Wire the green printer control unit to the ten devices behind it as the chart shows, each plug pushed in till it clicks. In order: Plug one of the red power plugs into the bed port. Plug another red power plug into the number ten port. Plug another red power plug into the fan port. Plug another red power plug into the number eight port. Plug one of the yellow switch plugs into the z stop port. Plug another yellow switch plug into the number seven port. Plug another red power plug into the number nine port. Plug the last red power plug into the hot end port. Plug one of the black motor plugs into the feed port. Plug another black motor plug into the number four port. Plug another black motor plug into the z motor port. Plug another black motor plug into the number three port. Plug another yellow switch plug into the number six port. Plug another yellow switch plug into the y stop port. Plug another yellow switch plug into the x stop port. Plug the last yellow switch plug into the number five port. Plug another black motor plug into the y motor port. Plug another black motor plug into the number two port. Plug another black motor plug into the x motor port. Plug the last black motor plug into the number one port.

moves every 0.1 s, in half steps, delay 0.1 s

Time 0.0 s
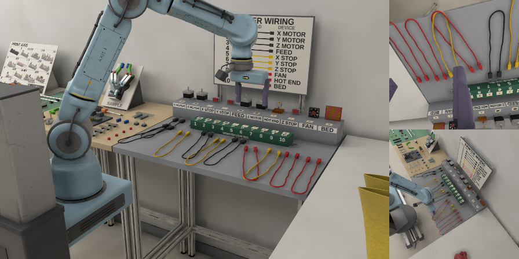C521 R534582531501600500415500552072e458507516

hold
B500496500
B500486500
B500473500
B500460499
B500450499
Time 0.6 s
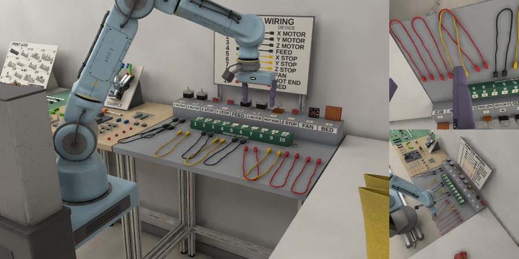C521 R543582526501600500415501552072e467507511

B500443499
B500440500
B500441500
B500445499
B500452499
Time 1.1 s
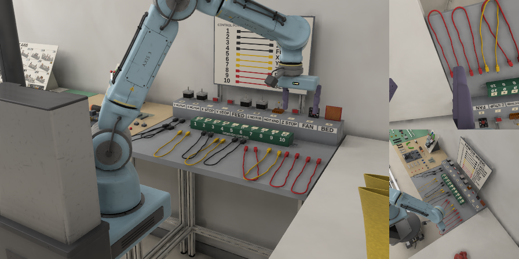C521 R570582509501600500415500552072e494507494

B501463500
B501481500
hold
hold
hold
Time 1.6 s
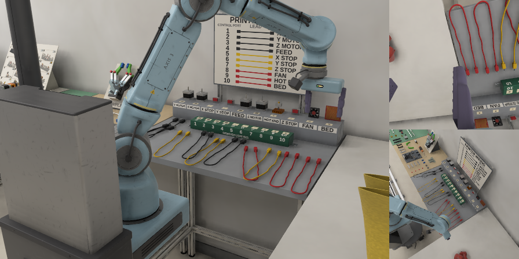C521 R578581505501600500415501552072e502507490

hold
hold
hold
hold
hold
R500498500e498506499
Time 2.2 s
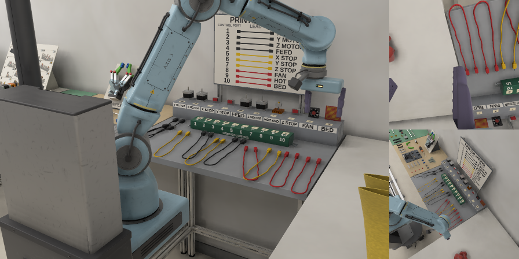C521 R578582505501600500415500552072e502507490

Re496512499
Re494518500
Re494524500
Re494528498
Re494532498
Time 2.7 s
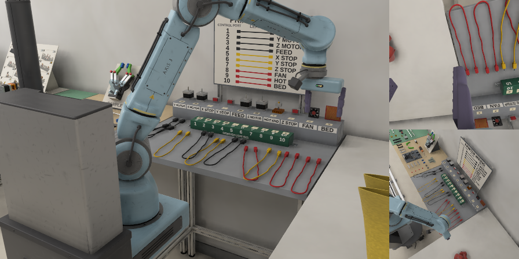C521 R578582504501600500415501552072e501511490

Re494536500
Re494538500
Re494540498
Re496540499
Re498540499
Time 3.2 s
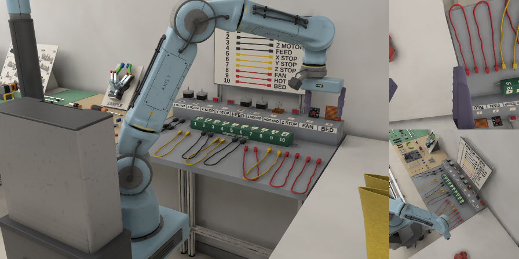C521 R578582505501600500415500552072e499523489

Re498540499
R502500501e500538500
Re502534501
Re502530501
R500502500e500524500
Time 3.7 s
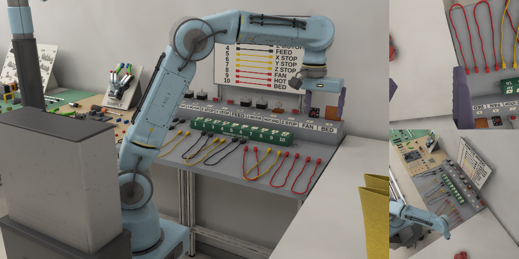C521 R578581505501600500415500552072e499531489

Re500518500
R500502500
hold
hold
hold
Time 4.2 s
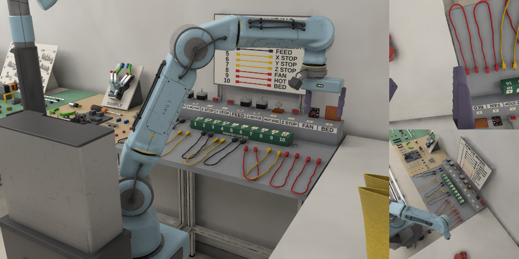C521 R578582505501600500415500552072e499535489

R503502503503510499460
R506500508507524498500
R513500519511546497500
R518500527518566497500
R525502533524580497500
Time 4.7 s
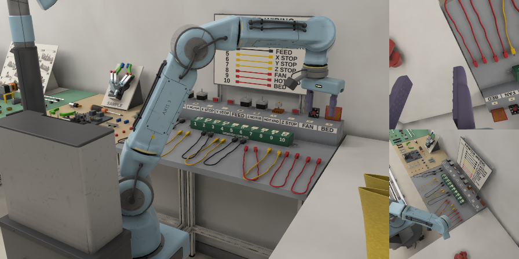C521 R581582508504600508436496576038e500535490

R528500537527588501500
R532500544530590506500
R536500550533590509500
R536500550534590513500
R536500550534588518500
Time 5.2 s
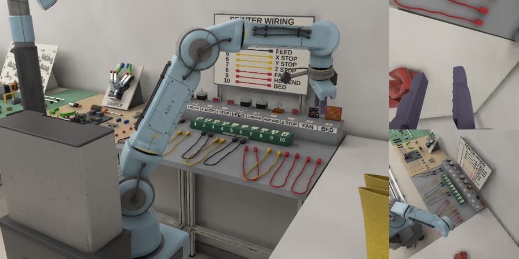C521 R590581520514595529513469594032e503537494

R536510550537586521500
R537524548539584523500
R535548547541582528500
R536574550544582533500
R535590547543578535500
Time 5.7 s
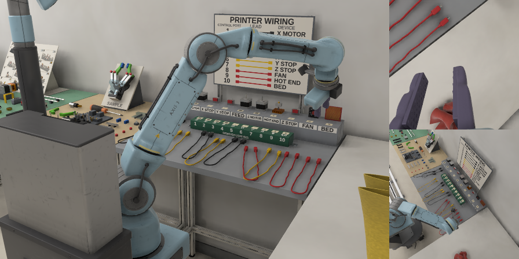C521 R599589532521585547576455547032e507540498

R534598545544576538500
R529604539546572540500
R525604533546566540500
R517596525539552536500
R513588517530540529500
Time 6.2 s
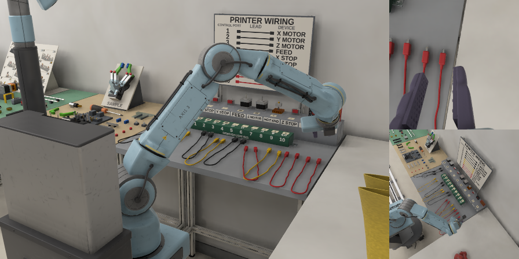C521 R607615543529571563595484474032e517548504

R508564509520524517500
R503538505510512509500
R499518502
hold
hold
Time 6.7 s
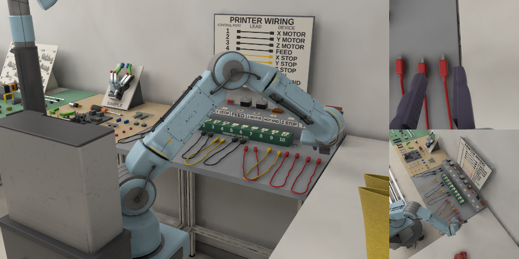C521 R609627545531567567591500457032e523553506

R500500500
R499502502500500500491
R497506508
R498514514500502500500
R497526522500504500500
R495538528500506500500
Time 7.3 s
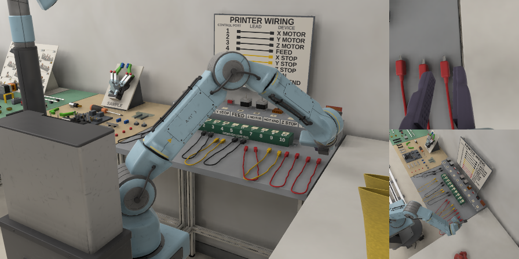C521 R609629547532567567590500457023e523554507

R495544522
R497540509500502500500
R499530502
R499520502500500500493
R497510501
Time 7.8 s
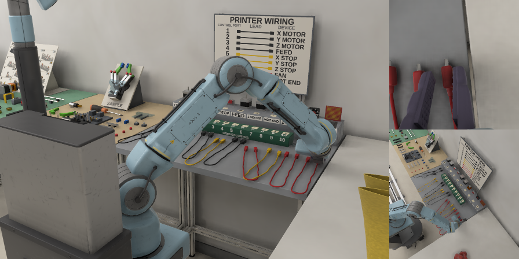C521 R608639551534567566589500454022e526558509

R496502501
hold
hold
R500500500500500500484
hold
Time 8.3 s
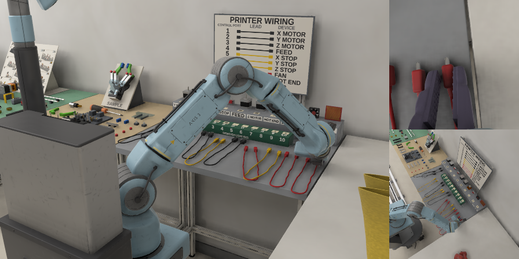C521 R607640552534567566589500454016e526557509

hold
hold
hold
hold
R500494500
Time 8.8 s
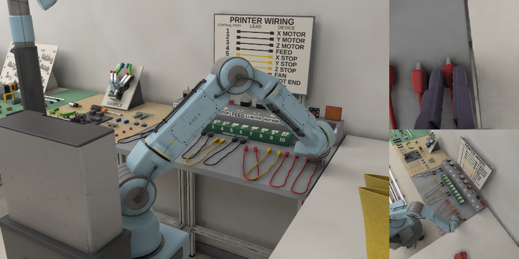C521 R607640552534567566589500454011e526557509

R500488500
R500476500499498497500
R500466500496496494500
R499454502490484484500
R499450504484470472500
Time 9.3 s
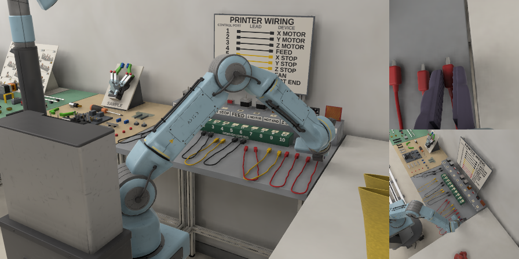C521 R607635551534567566590498455011e524555509

R497450503475454456500
R495448503468440443500
R495448503465434440500
R494448504462432437500
R492450506462432437500
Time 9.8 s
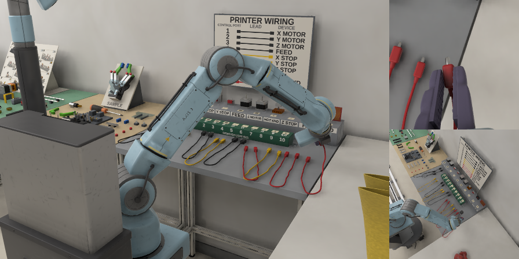C521 R606619552534569564585448511011e517548505

R492448506462430437500
R490454505461430439500
R490460505462428437500
R492472506461428439500
R493484508461428439500
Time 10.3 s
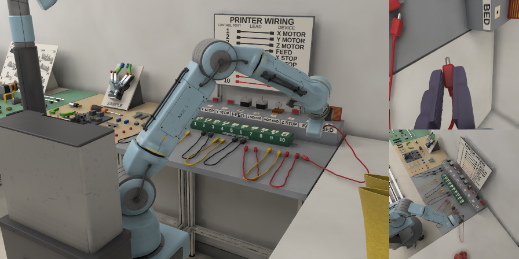C521 R603607554535571561516432571011e513544501

R496494518463426439500
R505498529461426439500
R517502545462430443500
R526502561465432446500
R538502576471444455500
